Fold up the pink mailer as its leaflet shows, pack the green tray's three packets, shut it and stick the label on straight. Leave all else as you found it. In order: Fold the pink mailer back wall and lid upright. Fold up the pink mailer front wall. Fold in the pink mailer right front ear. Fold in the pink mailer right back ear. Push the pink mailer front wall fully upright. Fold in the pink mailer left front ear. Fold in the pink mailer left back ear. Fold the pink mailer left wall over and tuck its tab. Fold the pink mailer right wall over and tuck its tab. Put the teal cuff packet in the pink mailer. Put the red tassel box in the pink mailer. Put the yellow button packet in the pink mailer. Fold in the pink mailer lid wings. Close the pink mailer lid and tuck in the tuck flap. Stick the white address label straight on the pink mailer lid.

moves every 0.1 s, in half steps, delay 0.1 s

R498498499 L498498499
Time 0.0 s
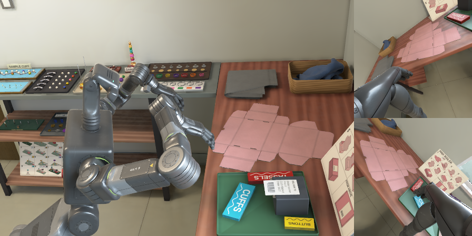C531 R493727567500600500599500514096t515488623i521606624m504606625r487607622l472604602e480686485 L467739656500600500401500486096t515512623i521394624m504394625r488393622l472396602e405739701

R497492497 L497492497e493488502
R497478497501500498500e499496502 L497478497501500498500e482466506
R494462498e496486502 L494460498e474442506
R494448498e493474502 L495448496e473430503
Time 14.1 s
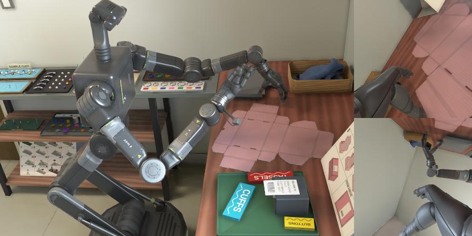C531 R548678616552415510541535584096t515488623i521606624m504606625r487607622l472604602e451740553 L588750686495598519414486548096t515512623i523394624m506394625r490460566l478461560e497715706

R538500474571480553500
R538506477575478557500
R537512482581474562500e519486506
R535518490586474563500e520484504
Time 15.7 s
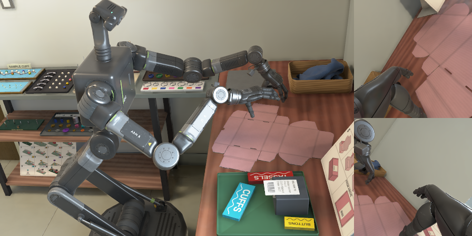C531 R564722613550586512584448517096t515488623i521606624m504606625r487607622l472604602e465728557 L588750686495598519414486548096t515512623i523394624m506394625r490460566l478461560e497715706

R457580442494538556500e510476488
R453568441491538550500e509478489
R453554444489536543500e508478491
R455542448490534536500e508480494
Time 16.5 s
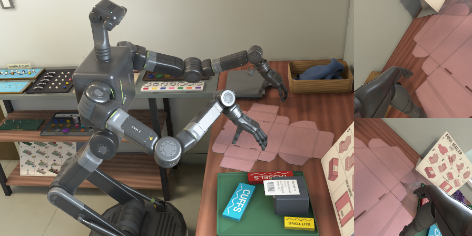C531 R545748591490599494596507472096t515488623i521606624m504606625r487607622l472604602e467720552 L588750686495598519414486548096t515512623i523394624m506394625r490460566l478461560e497715706

R482506484497510510500
R491500492498506506500
R495498496499502502500
hold
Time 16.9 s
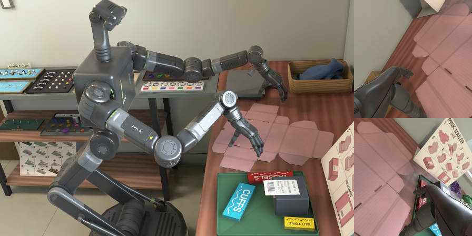C531 R542750587482598492592514464096t515488623i521606624m504606625r487607622l472604602e468719552 L588750686495598519414486548096t515512623i523394624m506394625r490460566l478461560e497715706

hold
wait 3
R500498500
hold
hold
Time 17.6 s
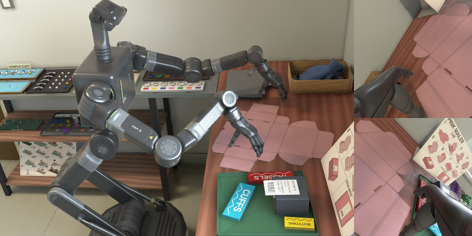C531 R542750587482598492592514464096t515488623i521606624m504606625r487607622l472604602e468719552 L588750686495598519414486548096t515512623i523394624m506394625r490460566l478461560e497715706

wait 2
Ri501500500r500494501l500499501
Ri502500500m501500500r500467498l502482507
Rm502500500r502439474l505451500
Ri502500500r502446453l507438474
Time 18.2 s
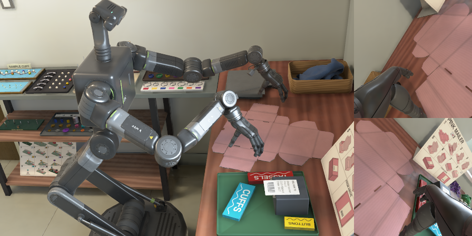C531 R542750587482598492592514464096t515488623i523605624m505606625r487583622l473592608e468719552 L588750686495598519414486548096t515512623i523394624m506394625r490460566l478461560e497715706

Rr504471452l505458454
Rr502495473l504485462
Rr500499489l500501482
Rr500500495l500501494
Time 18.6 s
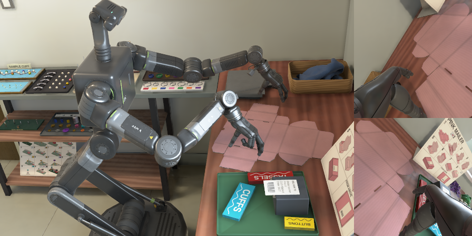C531 R542750587482598492592514464096t515488623i524605624m506606625r490540570l479538565e468719552 L588750686495598519414486548096t515512623i523394624m506394625r490460566l478461560e497715706

R498508499t500505501i500492501m500495500l500501496 L497506500t500495501i500508501m500505500
R498528499 L497528500
R497546500t500504501i500493500m500495500 L496546502t500496501i501507500m500505500
R497554500t500505500i500498500m500495500 L496554502t500495500m500505500
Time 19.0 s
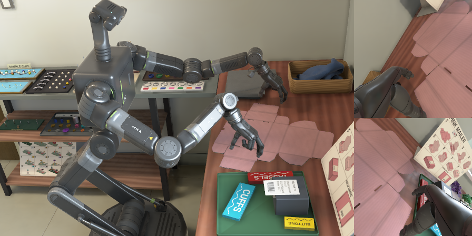C531 R542753587482598492592514464092t515492624i524598625m506602625r490540566l478539560e467720552 L588754686495598519414486548093t515508624i523402625m506398625r490460566l478461560e497716706

R499548502t500505500m500495500 L497546500t500498500i500501500m500501500
R497534500t500509502i500496501r500500499 L497534500t500490501i500504501m500504500r500499499l501500499
R497522500t500501500i500499500r500501500 L497522500t500498500i500500501m500502500r500499500l501500500
R498518499i500501500r500500501 L497518500i500499500
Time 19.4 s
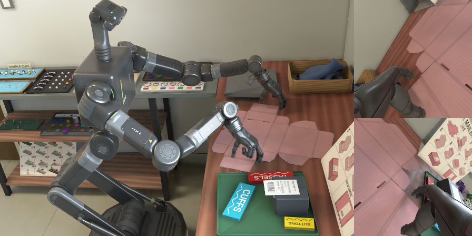C531 R542762588482598492592514464081t515499625i524594626m506597625r490540566l478539559e465724553 L588763686495598519414486548082t515501625i524406626m506402625r490460566l479461559e495719705

R498516499r500500501 L498512499
L498506499
L497500500
hold
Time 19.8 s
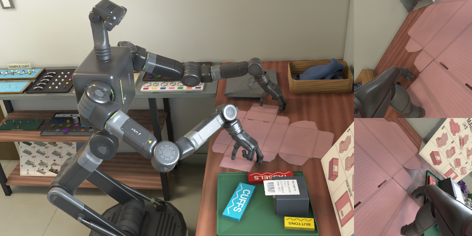C531 R542765588482598492592513464084t515497624i524596626m506597625r490540566l478539559e465725553 L588765686495598519414486548084t515502624i524404625m506403625r490459566l479461560e495720705

L497498500500498500500
hold
hold
R490500502 L492498503
R485500505i500501499 L484498507
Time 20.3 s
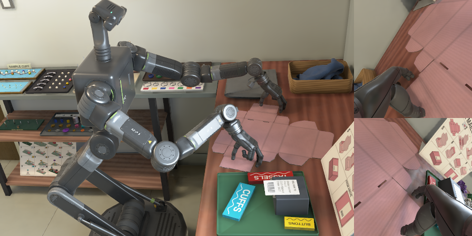C531 R542765588483598492592513464084t515497624i524596626m506597625r490540566l478539559e465726553 L588765686495598519413486548084t515502624i524404625m506403625r490459566l479461560e495720705

R482500506502498501500 L478498507
R480498504500496503500i500498500 L475498508500498500500
R479498503499494502500 L465498510500496500500
R476498503500494500500i500497501 L453496512500494500500
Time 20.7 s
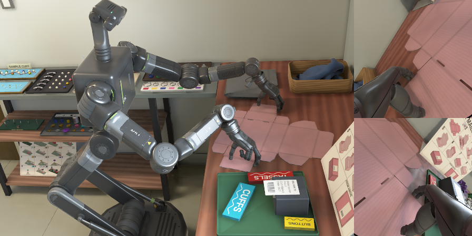C531 R540765588483598492593513465085t515497624i524598625m506597625r490540566l478539559e463727552 L585765687495598519413487548084t515502624i524403625m506403625r490459566l479461560e492725708

R472498502500492500500e487500481 L439496516502490501500
R467498501502490501500 L429498518502488501500
R466498503500488500500 L423498519500488500500i500501500
R463500503500486500500 L419498520500488500500
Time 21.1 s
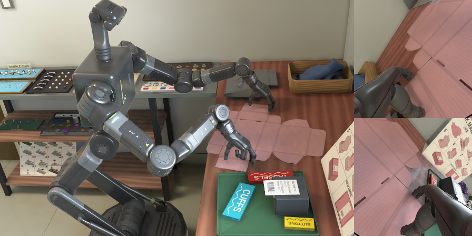C531 R534765589483598490594514470084t515497624i524596625m506597625r490540566l478539559e461727549 L574765691494598519410487542084t515502624i524403625m506403625r490459566l479461560e484734715

R464500506500486500500 L416498520499488502500
R464500506502488501500 L418498519500488503500
R464498506502488501500 L419500517500488503500m500501500
R464498506500488503500 L420500516502486501500
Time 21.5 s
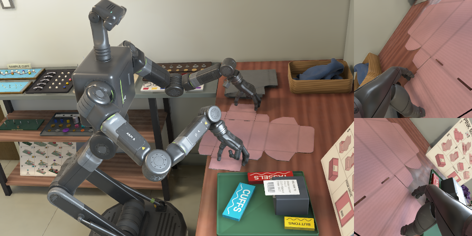C531 R527765590484598489597513479084t515497624i524596625m506597625r490540566l478539559e456729544 L557765695493598518407487534084t515502624i524403625m506403625r490459566l479461560e472742723

R466500505499488502500 L423500516502488501500i500501501
R469500505500488500500 L430500514500490503500i500502501
R474500506500490500500 L441500513500492503500
R478500505502492501500 L448500511500492503500
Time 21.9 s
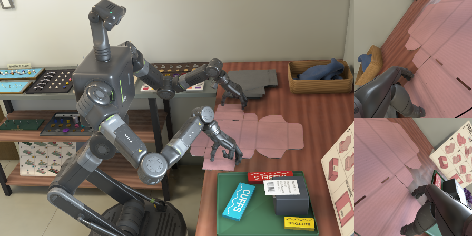C531 R521765591485598488598513487084t515497624i524596625m506597625r490540566l478539559e453729541 L542765698491598517404487526084t515502624i524403626m506404625r490459566l479461560e461748729

R483498504 L462500507502494501500
R487500502499496502500 L472500505500496500500
Ri500498501
hold
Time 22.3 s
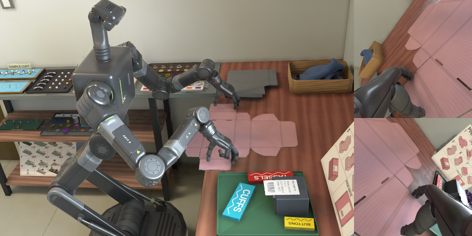C531 R517765592485598487599514491084t515497624i524597625m506597625r490540566l478539559e451730540 L534765700491598517403487522084t515502624i524403626m506404625r490459566l479461560e455750732

L498500499500500503500i500502500
R498500499502500501500i501497500
Li500503500
hold
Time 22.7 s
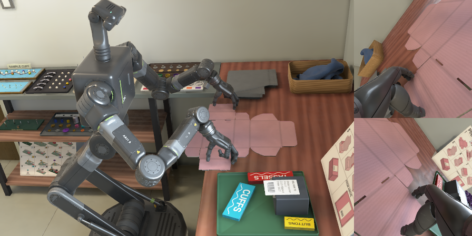C531 R517765592486598487599514492084t515497624i523597626m506597625r490540566l478539559e451730540 L533765700490598516403487521084t515502624i524403625m506404625r490459566l479461560e455750732

hold
Lm501499500
R500490500t500506500i500494500m501494500 L503486497498500499500
R506472500502502501500t500512500i500488500m501489500 L509464489496500499500
R521460497513506500500t500512500i500488500m500488500 L502456470485492495500i500501500
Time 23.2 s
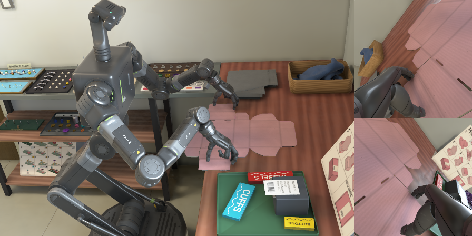C531 R517765592485598487599514492081t515499624i524594625m506595625r490540566l478539559e451730540 L533764700490598516403487521083t515502624i524405625m507404625r490459566l479461560e455750732

R539462491531510503500t500505500i500498500m500498500r500500499 L477472444471480491500i500498500
R550472488547510506500t500517499i499492500m500492499r500500497l501500498 L457492424461470487500
R554478486554510507500t500502500i500498500m500497500r500500499l501500500e495496490 L450498417455466485500
R553484485556512506500t500512499i499492499m500492499r500500499l500500499 L447500417455466485500m499500500
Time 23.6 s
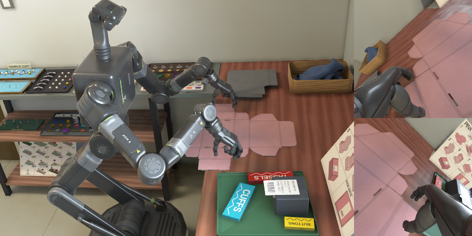C531 R524758592482598507598518490058t515512624i524584626m506585625r490540565l479539559e452728539 L531759690495600498401495511084t515502624i524404626m507403625r490459566l479461560e453754725

R553488485556512506500t500494500i500502500m500501500r500500502l500500501 L449500419456468486500
R554490486553510506500r500500501 L449502419456468486500e412532446
R556490487553510506500 L449502419456468486500e412520474
R554490489556512506500 L449504419456468486500e416510496
